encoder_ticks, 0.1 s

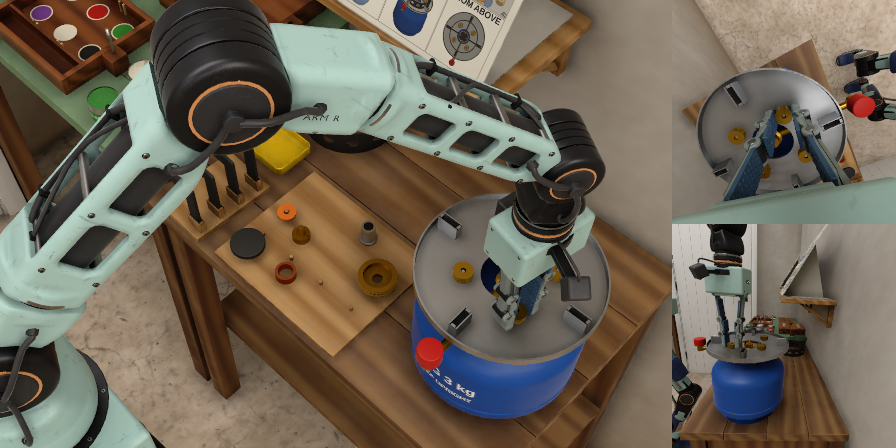R joints 23 38 -5 90 4 52 69, 515 -247 241, 0 0 -100, -99 16 0, 24. Torso joints 391. Camera -5 -518 1214, 38 43 -82, 73 -68 -2
2312,2479,1986,3073,2099,2644,2832,24,391

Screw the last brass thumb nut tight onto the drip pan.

2259,2485,1909,3072,2159,2647,3124,0,391
